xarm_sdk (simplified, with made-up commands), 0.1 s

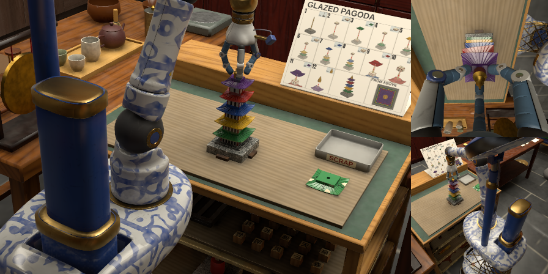R 509 -26 1071, 0 -1 -100, -86 51 0, 35, tips 0 -26 146, 22 13 146, -22 13 146. Base. Camera -944 -722 1777, 76 42 -50, 50 -87 4
arm.set_servo_cartesian([508.9, -26.3, 1070.8, 179.9, -0.5, -120.8])
arm.set_gripper_position(210)
arm.move_thumb(0.0, -25.7, 146.2)
arm.move_index(22.3, 12.9, 146.1)
arm.move_middle(-21.8, 12.5, 146.5)
base.move(0.0, 0.0, 0.0)

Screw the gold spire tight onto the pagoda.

arm.set_servo_cartesian([508.9, -26.4, 1070.8, 180.0, -0.5, -120.9])
arm.set_gripper_position(165)
arm.move_thumb(0.0, -21.7, 146.2)
arm.move_index(19.3, 11.0, 146.1)
arm.move_middle(-17.8, 10.5, 146.5)
base.move(-0.1, 0.0, 0.0)
